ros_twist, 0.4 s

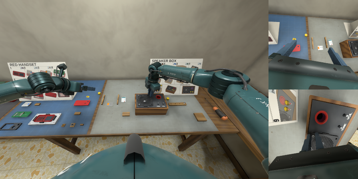R 566 -117 103, -1 1 -100, -92 -40 0, 15. L 509 297 217, 68 -19 -71, -25 -97 3, 110. Base. Head 0 43. Camera 112 0 571, 73 0 -68, 0 -100 0

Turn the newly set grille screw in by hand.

right_twist: {linear: {x: 0.000, y: 0.000, z: 0.000}, angular: {x: 0.02, y: -0.04, z: 1.96}}
right_gripper: {position: 0.015}
left_twist: {linear: {x: 0.000, y: 0.000, z: 0.000}, angular: {x: 0.00, y: 0.00, z: 0.00}}
left_gripper: {position: 0.110}
cmd_vel: {linear: {x: 0.000, y: 0.000}, angular: {z: 0.000}}
head: {pan: 0.00, tilt: 0.00}
